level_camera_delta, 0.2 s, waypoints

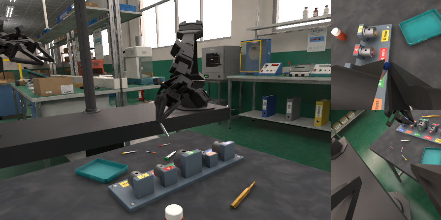R -356 -24 683, 82 57 11, 4 14 -99, 66. L -18 139 568, -35 72 -59, -46 42 78, 6. Camera 261, -1 20 98, 100 4 0

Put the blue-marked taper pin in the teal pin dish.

R500500500500500500500 L456504496494504486494
